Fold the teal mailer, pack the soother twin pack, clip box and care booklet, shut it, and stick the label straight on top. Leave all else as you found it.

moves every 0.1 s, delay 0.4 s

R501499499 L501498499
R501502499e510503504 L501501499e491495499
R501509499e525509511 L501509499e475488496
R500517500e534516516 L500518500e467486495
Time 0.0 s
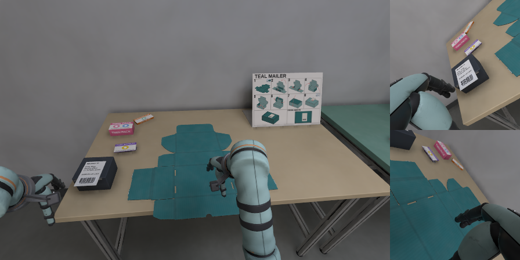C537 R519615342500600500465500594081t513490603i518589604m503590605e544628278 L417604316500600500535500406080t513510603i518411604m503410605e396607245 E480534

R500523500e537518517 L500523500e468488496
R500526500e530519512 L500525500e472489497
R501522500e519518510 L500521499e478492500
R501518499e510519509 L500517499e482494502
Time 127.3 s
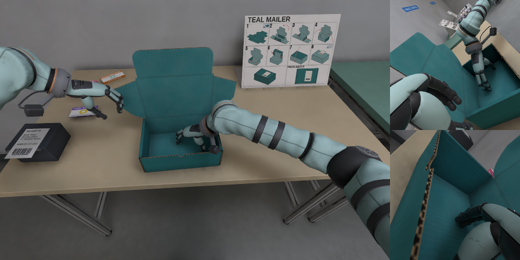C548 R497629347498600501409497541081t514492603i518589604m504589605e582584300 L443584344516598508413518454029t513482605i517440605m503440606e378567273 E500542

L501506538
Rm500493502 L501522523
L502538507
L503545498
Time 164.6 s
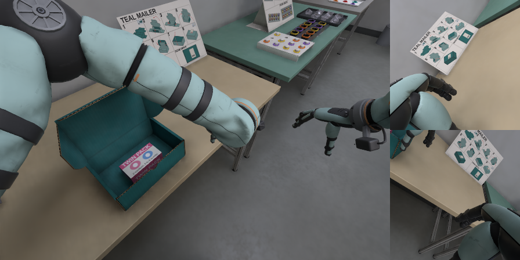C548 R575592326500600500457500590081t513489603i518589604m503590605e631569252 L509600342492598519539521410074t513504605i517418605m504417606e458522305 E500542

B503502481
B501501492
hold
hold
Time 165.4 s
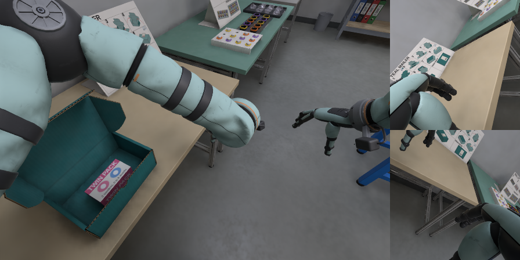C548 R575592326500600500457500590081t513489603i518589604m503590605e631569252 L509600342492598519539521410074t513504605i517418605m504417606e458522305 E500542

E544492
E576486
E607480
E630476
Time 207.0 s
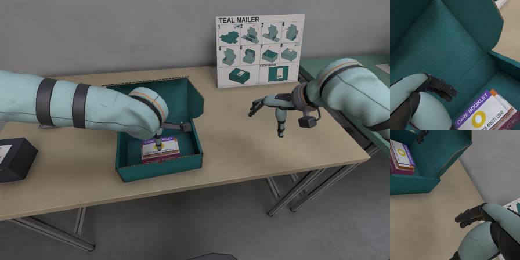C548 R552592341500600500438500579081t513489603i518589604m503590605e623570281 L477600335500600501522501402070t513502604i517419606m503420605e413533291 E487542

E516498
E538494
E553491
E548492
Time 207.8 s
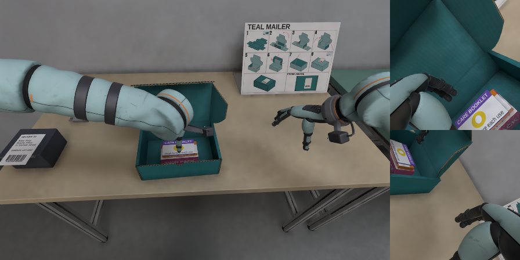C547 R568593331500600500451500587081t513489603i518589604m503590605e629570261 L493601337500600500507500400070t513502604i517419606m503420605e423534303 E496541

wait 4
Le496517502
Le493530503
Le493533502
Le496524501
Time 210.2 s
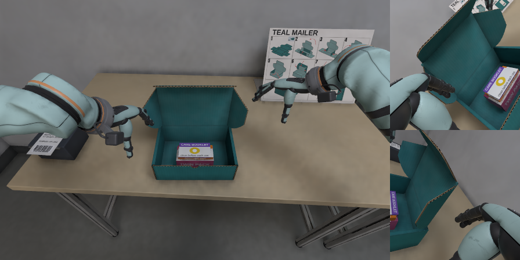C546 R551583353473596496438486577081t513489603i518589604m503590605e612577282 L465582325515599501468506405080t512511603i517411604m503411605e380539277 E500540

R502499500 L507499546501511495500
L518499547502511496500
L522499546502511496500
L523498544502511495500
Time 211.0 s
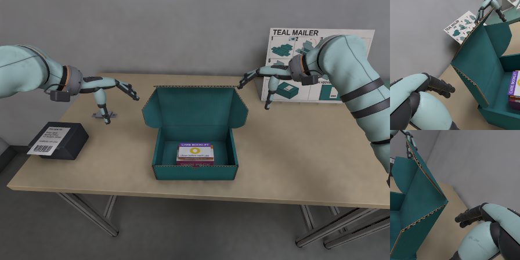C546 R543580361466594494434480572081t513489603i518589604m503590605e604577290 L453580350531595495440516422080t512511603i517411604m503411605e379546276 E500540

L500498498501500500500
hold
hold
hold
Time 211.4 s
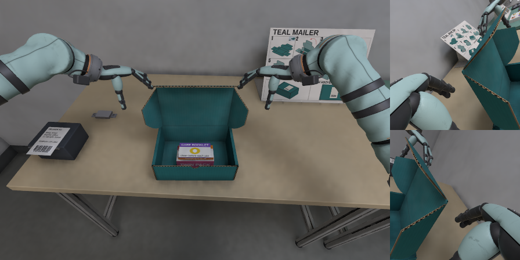C547 R543580361466594494434480572081t513489603i518589604m503590605e604577289 L459580361535594493434519428080t512511603i517411604m503411605e387551287 E500540

hold
L501498498
hold
L501498499
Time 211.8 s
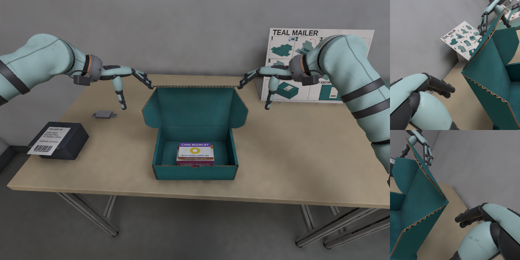C546 R543580361466594494434480572081t513489603i518589604m503590605e604577290 L459580361535594494434520428080t512511603i517411604m503411605e387552287 E500540

L501498499
hold
hold
R495498498 L504498498
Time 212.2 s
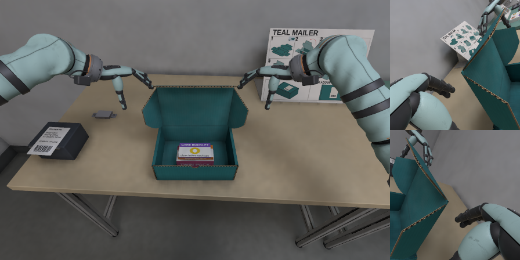C546 R543580361466594494434480572081t513489603i518589604m503590605e604577290 L459580361535594494434520428080t512511603i517411604m503411605e387551287 E500540

R490498497 L509498497
R488498497499500500500 L511499496499500500500
R488499497 L511499496
R488499497499500500500 L511498497499500500500
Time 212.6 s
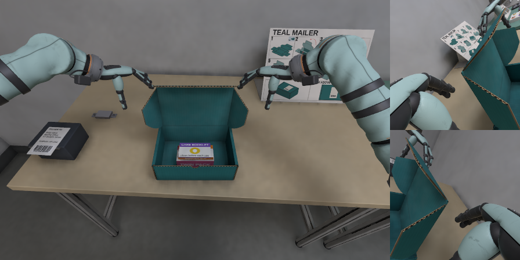C546 R542580361466594494434480572081t513489603i518589604m503590605e604577290 L460580361535594494434520428080t512511603i517411604m503411605e387551287 E500540

R488498496 L512498497
R486498495 L515498495
R483498494e490504504 L517498493e506495505
R481498493 L518498492
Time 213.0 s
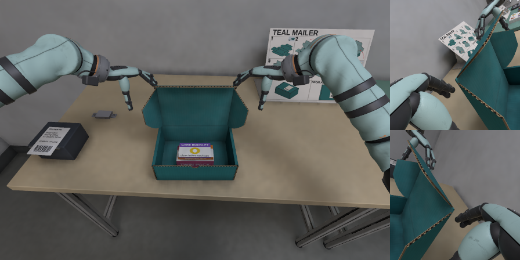C546 R537580360466594493434481572081t513489603i518589604m503590605e602577291 L464580360535594493434519428080t512511603i517411604m503411605e389551289 E500540

R480498492 L520498493
R476499494 L525499494
R474499495501500500500 L527499495501500500500i501499500
R483502490506500500500 L517501490506500500500
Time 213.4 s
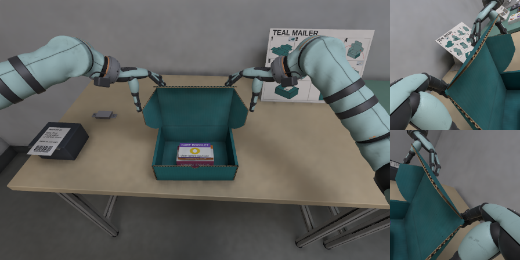C546 R530580358466594492434482572081t513489603i518589604m503590605e599578293 L471580358535594493434519427080t512511603i517411604m503411605e391550291 E500540

R494504484512500500500 L506503484512500500500t501498501
R497505479515500500500t502503501 L504505479515500500500
R497506479515500499500 L503506479515500501500t503496502
R497507481515500499500t503504502 L503507480515500502500t503495502
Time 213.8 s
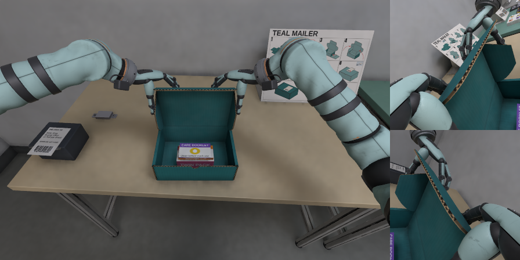C546 R521581356466594494434481572081t512488602i517589604m503590605e595578295 L481581356534594494434520428080t512513602i518411604m503411605e395549294 E500540

R498508481515501499500i501500500e502525481 L503508481515499502500t504495502
R498511480515501498500t504505502e500528478 L503511480515499502500
R497513480515501498500t504506502 L503513479515499501500t504495502
R497514481511501498500 L504514480511499501500
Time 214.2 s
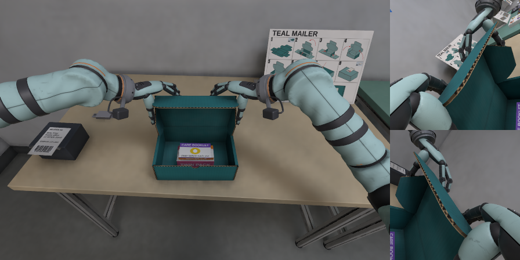C546 R520583349465592515434464566081t511487602i517589604m503590605e599587288 L481583349536592515434536434080t511513602i518411604m503411605e389551289 E500540

R498515483506500498500t504505502 L503515483506500502500
R499516486500494498500i500499500 L502516486500506503500i501501501
R501517489495488498500t504503501 L501517488495512503500i501502501
R502517493492486497500 L499518492492515503500t503497501
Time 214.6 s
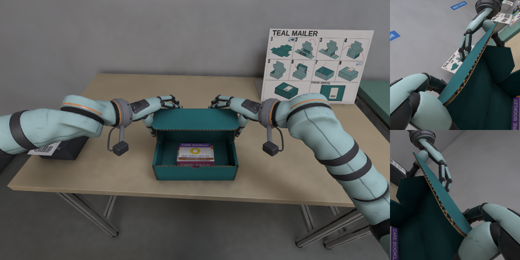C546 R520587342464587535434450556081t512489603i518590604m503590605e601598278 L481587342536587535434550444080t512511603i518410604m503411605e384559283 E500540

R503515494491486497500i501498501 L498516493491515503500i501503501
R504511495492488498500 L497511495492512503500
R503508496494491498500t499500500 L496507499495507503500t500499500i501504502
R502507497496492498500 L497506500496506503500t499500500
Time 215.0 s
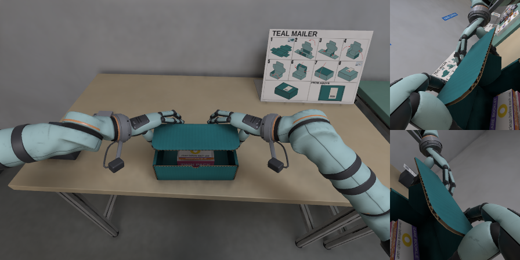C546 R520594336461587529427451547081t515492604i518590603m503590605e604601272 L482595336540587528427549453080t514509604i518409603m503411605e382561280 E500540

R501508497496491498500t499499500 L498508497495509502500t498501500
R501511499494489497500t498498500 L498512498493512502500t498502499i499503501
R501512502492487497500t498498499i499497500 L498513500493513503500t498502499
R501500507495491498500 L499501506495509502500
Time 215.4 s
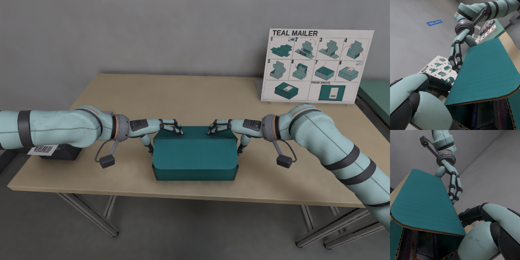C546 R521600334460591513418458539081t515492604i518591604m503590605e606596273 L480600334540591513418542461080t516508604i519410604m503411605e384545284 E500540

R501486511 L500486511i499501500
R501480512i500501500 L501479512
R500478511500501499500 L500479513501500501500i499499500
R499473508502505494500i500502500e498481515 L499482519503501506500i500497499
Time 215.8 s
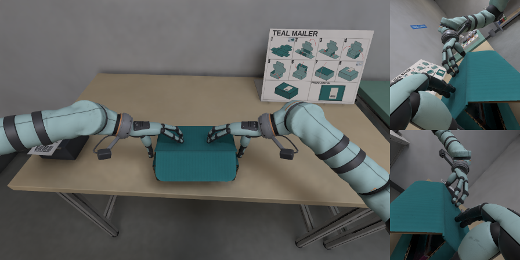C546 R522604334462593498411464528081t513490603i518588604m503590605e606594277 L479604334538593498411536472080t513510603i518412605m503411605e386558285 E500540

R498468505504510488500e501472516 L498485524504502511500i500496499
R497466503504512486500 L498486526505503513500
R497467502503512487500 L498488527506503512500
R497473500500513488500 L497501529505502506500
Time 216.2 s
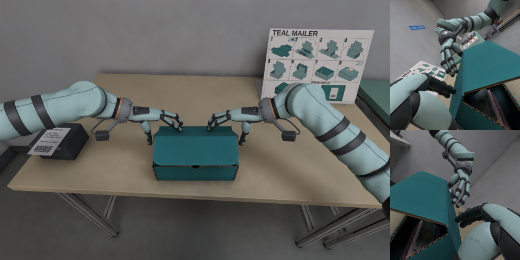C546 R522596339465593498410467528081t513490603i518589604m503590605e604588283 L479597340536593497410534474080t513510603i517414605m503411605e388556288 E500540

R497478498496515490500 L497516531503502499500
R497480498495516491500 L497525533502502495500
R494482498495515492500 L498524531502501495500
R487487497495516494500 L499515518501500497500
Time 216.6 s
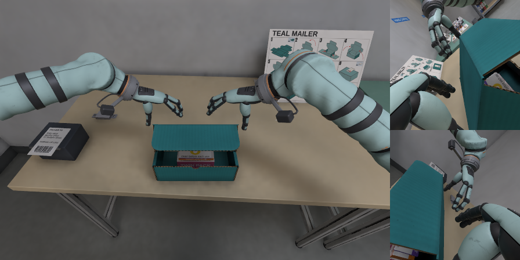C546 R521583341485599507411483543081t513490603i518590604m503590605e604574290 L478593353520598503404520480080t513510603i517412605m503411605e396550295 E500540

R479492495496518496500
R473495494497518497500
R472496494498517498500
R482498497499511499500
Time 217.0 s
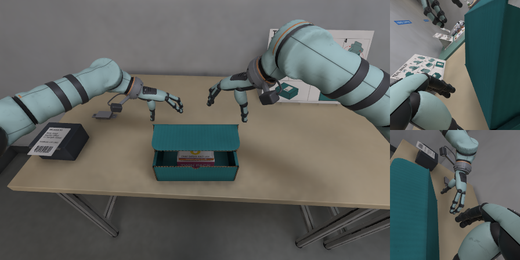C546 R520575341499600501423499564081t513490603i518590604m503590605e602559296 L477602366525597503405526483080t513510603i517412605m503411605e406560300 E500540

hold
L501499499
R502498498
hold
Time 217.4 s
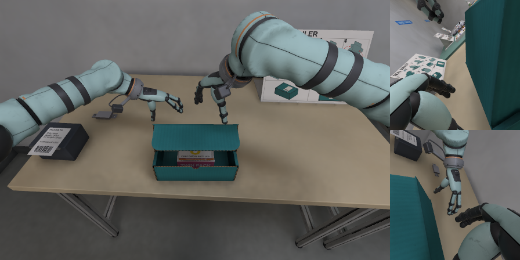C546 R509574339503600496442505581081t513490603i518590604m503590605e592549303 L477603367526597504405526483080t513510603i517412605m503411605e407561301 E500540

hold
hold
hold
R500498498
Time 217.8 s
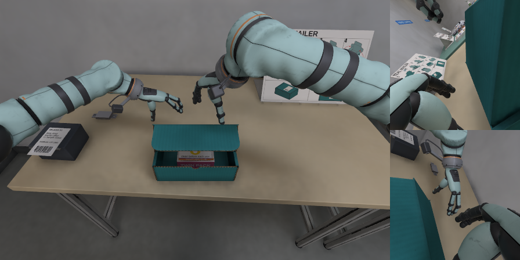C546 R508574339503600496443505582081t513490603i518590604m503590605e590548303 L477603367526597504405526483080t513510603i517412605m503411605e406561301 E500540

hold
hold
hold
hold
hold
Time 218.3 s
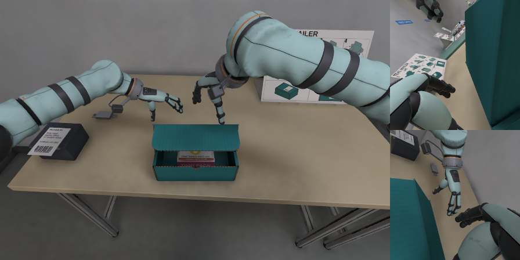C546 R508574339503600496443505582081t513490603i518590604m503590605e590548303 L477603367526597504405526483080t513510603i517412605m503411605e407561301 E500540

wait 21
R496504498496505499500 L518500501498503505500e522493512
R491509496492510498500 L537502502495506510500
R490512496491512498500 L544503503494507512500
R490511495491513499500 L541504502495507511500
R490510495491513499500 L525510497497504507500
R489511495491512498500 L508516492
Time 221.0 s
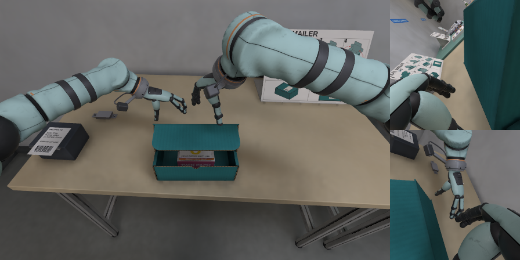C546 R507575338504600491447509584081t513490603i518590604m503590605e589547304 L482604367521598501403521485080t513510603i517412605m503411605e410560303 E500540

R487511494491512498500 L499520490
R487510494493510498500 L498519491501500500500
R491509496500501499500e490509503 L500511494
R495508498507492500500
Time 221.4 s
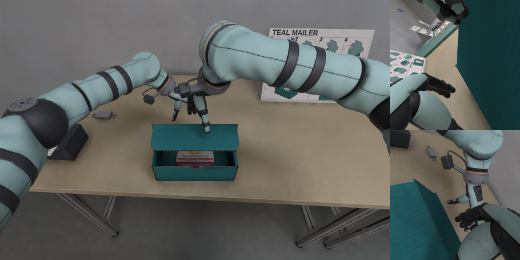C546 R502581336503597476465523591081t513490603i518590604m503590605e581544306 L495608367508599493401507492080t513510603i517412605m503411605e430558309 E500540

R496508497511488500500
R496507497512487500500
R495507497511487500500
R495508497511487499500
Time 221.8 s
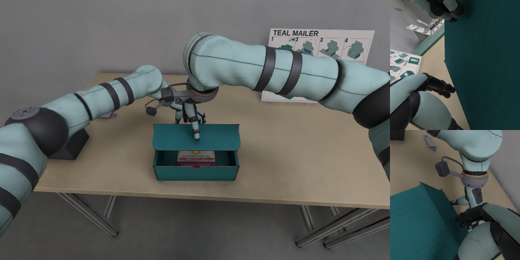C546 R498586334503596471472529592081t513490603i518590604m503590605e576545308 L495615365508599493401507492080t513510603i517412605m503411605e429562308 E500540

R495507497512488499500
R496506498513490500500
R497506497514490500500t499503501
R497506497514490499500t498503501i501499501
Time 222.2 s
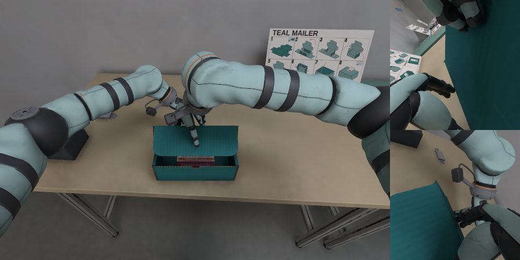C546 R496590334508599489454513588081t514488603i518590604m503590605e576551308 L495615365508599494401507492080t513510603i517412605m503411605e429562308 E500540

R497506498512490499500t498504501
R497505499511491499500
R498505499511491499500t498505501
R498505499511491499500 Lt501500500
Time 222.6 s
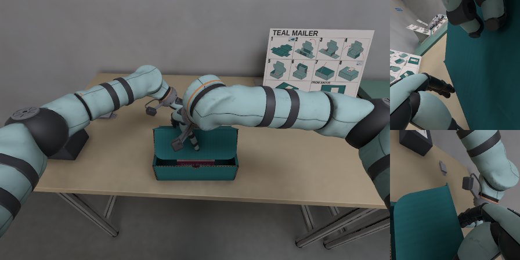C546 R494593334509599510441497580081t514488602i517590604m503590605e578556307 L495615365508599493401507492080t512510603i517412605m503411605e429562308 E500540

R498508498512490500500t498506501i501499500
R498510497513489501500t498506501
R499512495511492503500 Lt502499501
R500515493507496505500t498504500i502499500
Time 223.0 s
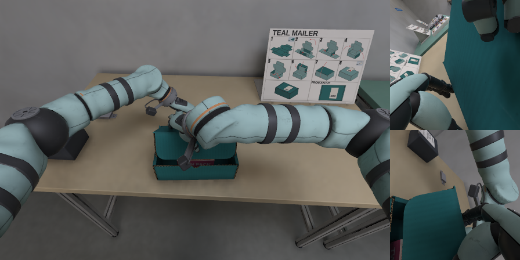C546 R493595334508596528430485570081t513488603i517589604m503590605e579561306 L495615365508599493401507492080t512511603i517412605m503411605e429562308 E500540

R501515492504500507500 Lt503498500i501498499
R502513492501504507500t498503500
R501509493496505501500t498503501i502496501 Li501497499
R500505495491504496500i501494502 Lt504499500
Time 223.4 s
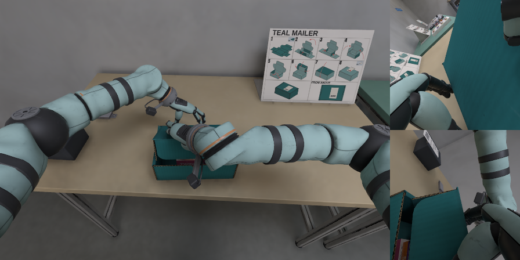C546 R492600334501589545423472558081t513491603i517589604m503590605e583569304 L495615365508599493401507492080t511511603i517412605m503411605e429562308 E500540

R500503497488503494500i501490503 Lt502500500
R500503497488503494500i501489504 Lt502502499
R500502496488504496500i500489503 Lt502504498
R500502496487505499500t500501500i499489503 Lt500505498
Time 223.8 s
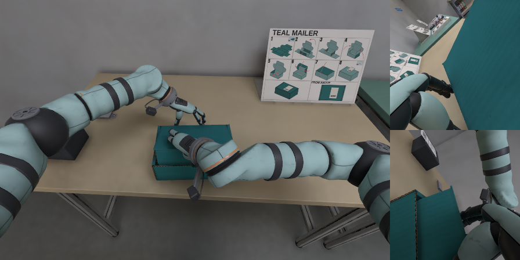C546 R492605331499590543428469562081t513491603i518592603m503590605e585577300 L495615365508599493401507492080t513510602i518412605m503411605e429562308 E500540

R499502496487505500500t501499500 Lt500503500i500501501
R498502496487505500500t501496500i499493501 Lt498499502
R499503497487504502500t501495500 Lt500497502
R500505498488503504500i500497500
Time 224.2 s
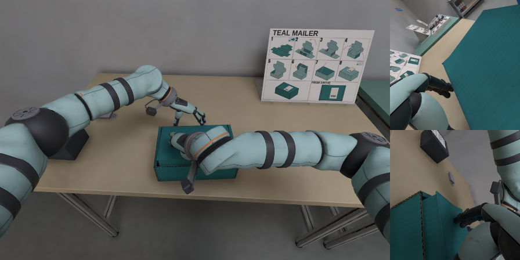C546 R493606329506597525430486570080t511494604i519584606m503590605e581573303 L495615365508599493401507492080t515512602i518409604m503411605e429562308 E500540

R501506499491501504500i500499500 Lt499499501
R501504499495500503500
R501502499
Rm500499500
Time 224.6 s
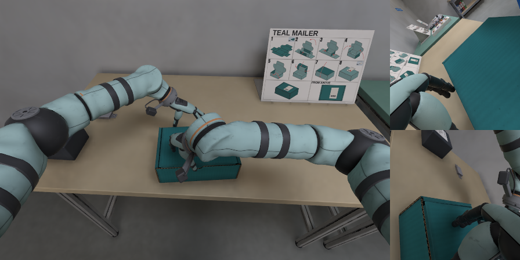C546 R492608327505600505435499576081t512490603i518578607m503590605e579572304 L495615365508599493401507492080t514511603i518411604m503411605e429562308 E500540

R500502499
Ri500499500
Rm500498501
Ri500501500
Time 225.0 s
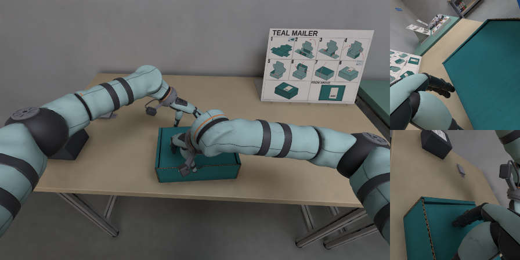C546 R492609327501600499436501577081t513490603i517579606m503591605e580574303 L495615365508599494401507492080t513511603i518411604m503411605e429562308 E500540

hold
L499498499
R500493499 L499485504
R500482499m500497501 L499467510
R514476501500501500500i500506499m500499500 L486463503501495500500
R534478503500502500500i500509498m500501500 L467468490502488500500
R544481502500502500500i500508498 L454472482503485500500
R546482503501503500500 L451474480503485500500
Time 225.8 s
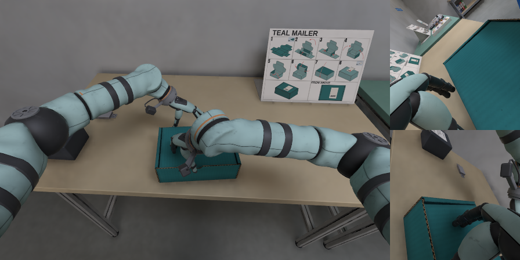C546 R492609327501600499436501577081t513489603i517579606m503590605e581573303 L495612366508599494401507492080t513511603i518411604m503411605e429561309 E500540

R547483504501503500500 L452475481502485500500
R548483505500503500500i500501500 L453475482502484500500
R548483506500503500500 L467482487501489500500
R547484505500503499500 L486493493500496500500
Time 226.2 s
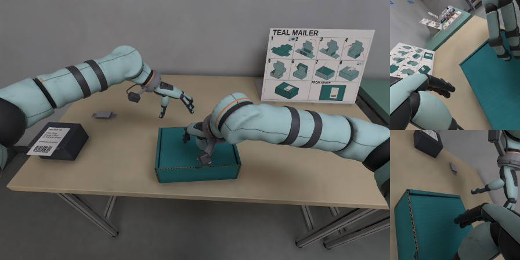C546 R504600328500600499437501578081t513489603i517587605m503589606e592566300 L483598364508600498403508478080t513511603i518411604m503411605e412552304 E500540

R534488503500502499500
R514495501
R502498500
hold
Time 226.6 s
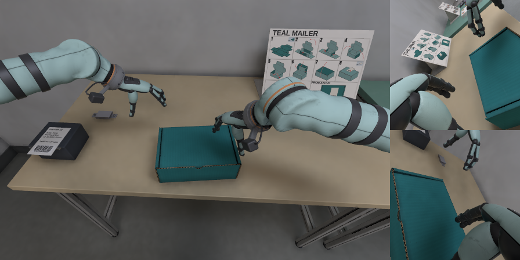C546 R525593331500600500441499581081t513489603i518589604m503590606e609560291 L464589358508600504410509458080t513511603i518411604m503411605e393544292 E500540

hold
hold
L491498495504493497500t500494502i500508502m500504500
L481498491508487495500t500489502i500513502m500509500e476493475
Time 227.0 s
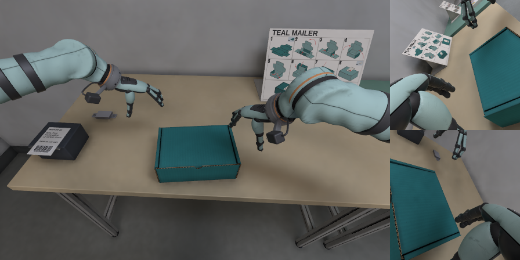C546 R533590332500600500442500582081t513490603i518589604m503590606e615557285 L463589357508600504410509458080t513511603i518411604m503411605e392544291 E500540

L476498488510486494500t500487501i500515501m500512500
L476499488510485493500t500490500i500510500m500512500
L477500488509485493500t500493500i500509499m500512500
L478500489509486494500i500510500m500512500
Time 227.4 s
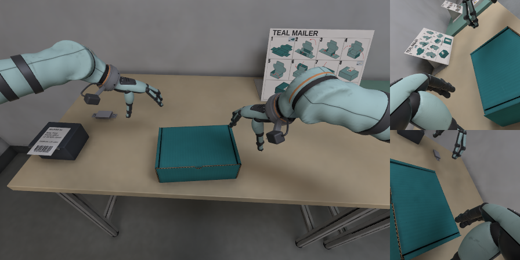C546 R533590332500600500442500582081t513490603i518589604m503590606e615557285 L462589357510599506412511454080t513510603i518412605m503411605e389544289 E500540

L479500489509486494500t500498498i500511500m500512500
L479500489509486494500t500493499i500505500m500505500
L479499489510485494500t500490500i500504500m500505500
L478499489510485494500t500493500i500501500m500501500
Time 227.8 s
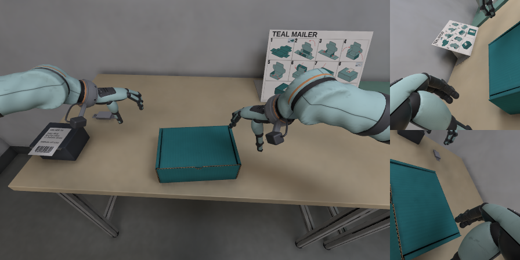C546 R533590332500600500442500582081t513490603i518589604m503590606e615557286 L452589353516596524426528438055t513495606i518428606m503426605e379541276 E500540

L478500489510485493500t500498500i500505499m500504499
L478500490510485493500t500499500i500501500m500502500
L478499490510485494500i500501500m500501500
L478500490510484494500t500495500i500502500m500501500
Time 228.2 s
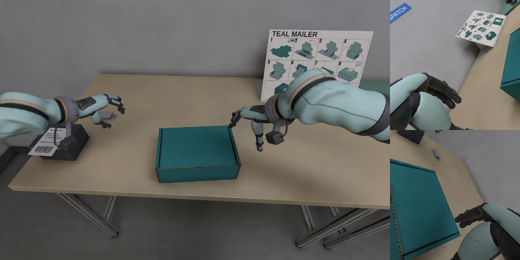C546 R533590332500600500442500582081t513490603i518589604m503590606e615557285 L442590349517590541444543429040t513489605i518437606m503436605e372543263 E500540

L478500490510484494500t500497500i500499500
L477500490510484494500t500497500i500501500
L474500489510485494500t500498500i500498500e498517480
L469501487510486495500e498511477
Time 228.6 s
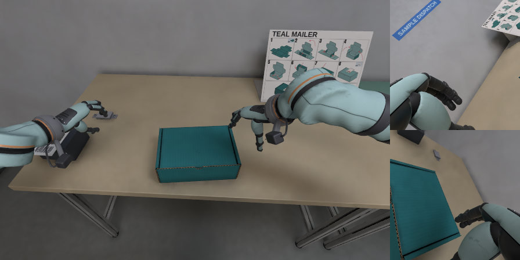C546 R533590333500600500442500582081t513490603i518589604m503590606e615557286 L433590345516581556466558426034t513486605i518440605m504439605e368551251 E500540

L460502484506490497500
L452503481
L449504480501499500500
L448504480
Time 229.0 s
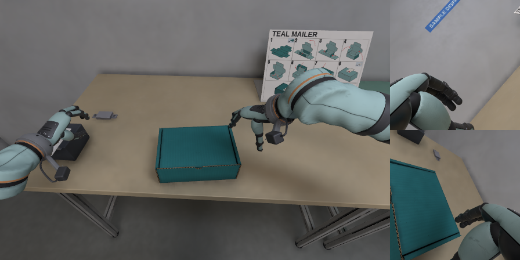C546 R533590332500600500442500582081t513490603i518589604m503590606e615557286 L422589341509571570489571430030t513483605i518440605m504440605e366557241 E500540

L446503480
L449503481
L468502487
L489500495
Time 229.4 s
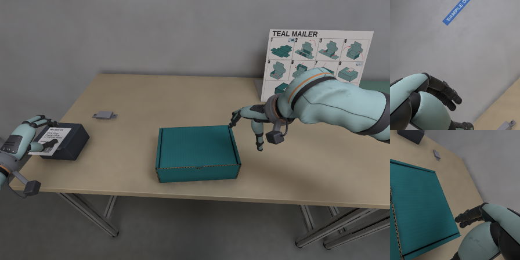C546 R533590332500600500442500582081t513490603i518589604m503590606e615557286 L403591334506567574496574433030t513482605i518439605m504440605e365551226 E500540

L499499500500499501500
hold
hold
Le499496503
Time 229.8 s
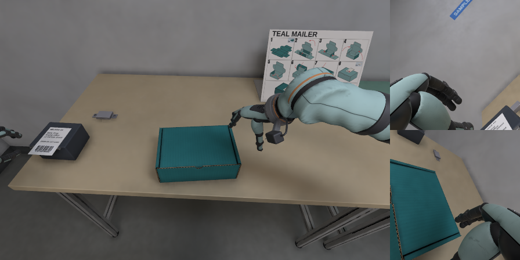C546 R533590333500600500442500582081t513490603i518589604m503590606e615557286 L384593327506567574496574433030t513482605i518439605m504440605e368563209 E500540

Le497486505
Le496478507
L501498499e496473509
Le497474511
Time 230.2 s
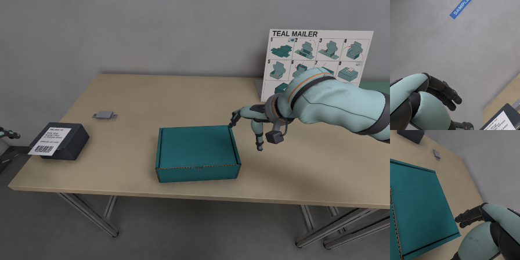C546 R533590333500600500443500582081t513490603i518589604m503590606e615557286 L384593327505567574496574433030t513482605i518439605m504440605e368562209 E500540

hold
hold
hold
hold
